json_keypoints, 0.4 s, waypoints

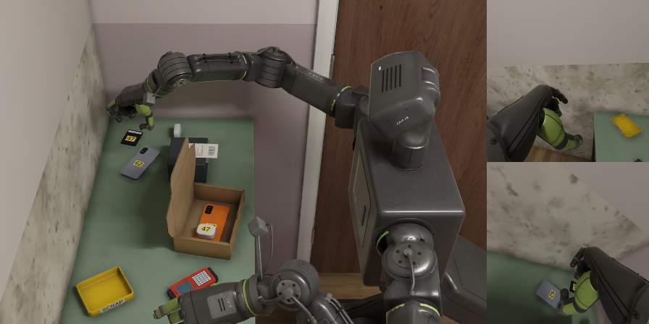R 631 -292 940, 12 5 -99, 94 -33 10, 30, tips 16 16 107, 16 78 108, 6 43 74, -10 40 66, -21 39 59. L 456 323 1062, 46 -39 -80, -85 -47 -26, 48, tips 15 -3 124, 15 -90 125, 6 -43 74, -10 -40 66, -21 -39 60. Base. Camera 354 951 2001, 0 -72 -69, -100 1 0
{"right": {"points": [616.6, -297.2, 1059.5, 607.4, -283.3, 938.0, 654.7, -300.0, 943.0], "thumb": [15.6, 15.6, 107.1], "index": [16.0, 78.4, 107.5], "middle": [6.0, 43.5, 74.2], "ring": [-10.0, 40.1, 66.1], "little": [-20.8, 38.8, 59.4]}, "left": {"points": [400.6, 370.6, 1157.7, 426.5, 307.5, 1053.2, 484.5, 339.4, 1070.7], "thumb": [15.5, -3.1, 123.8], "index": [15.0, -89.8, 125.1], "middle": [6.3, -43.2, 73.7], "ring": [-9.8, -39.9, 66.4], "little": [-21.5, -38.8, 59.6]}, "base": [0.0, 0.0, 0.000]}

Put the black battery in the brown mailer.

{"right": {"points": [665.1, -378.8, 965.2, 635.9, -398.3, 847.7, 684.3, -411.8, 848.7], "thumb": [15.5, 15.4, 106.9], "index": [15.7, 78.3, 107.3], "middle": [5.3, 43.5, 74.2], "ring": [-10.1, 40.2, 66.2], "little": [-20.6, 38.9, 58.8]}, "left": {"points": [400.8, 370.5, 1157.6, 426.6, 307.3, 1053.2, 484.7, 339.3, 1070.7], "thumb": [15.4, -3.1, 123.8], "index": [15.0, -89.1, 125.1], "middle": [6.3, -43.2, 73.8], "ring": [-9.8, -39.8, 66.4], "little": [-21.3, -38.8, 59.7]}}
